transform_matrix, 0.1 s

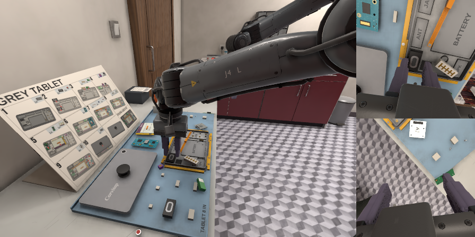R 110 -212 144, 18 21 -96, 76 -65 0, 94. L 311 86 49, 0 -1 -100, -100 9 0, 27. Base. Camera 254 511 395, 7 -88 -47, -100 -8 -1
right matrix: 0.621 0.763 0.178 0.110 0.735 -0.646 0.206 -0.212 0.272 0.003 -0.962 0.144; gripper: 0.094
left matrix: -0.093 -0.996 -0.004 0.311 -0.996 0.093 -0.006 0.086 0.006 0.003 -1.000 0.049; gripper: 0.027
base: 0.000 0.000 0.000

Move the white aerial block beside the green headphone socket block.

right matrix: 0.621 0.764 0.178 0.110 0.735 -0.646 0.206 -0.213 0.272 0.003 -0.962 0.144
left matrix: 0.125 -0.992 -0.005 0.298 -0.992 -0.125 0.011 0.086 -0.011 0.003 -1.000 0.054
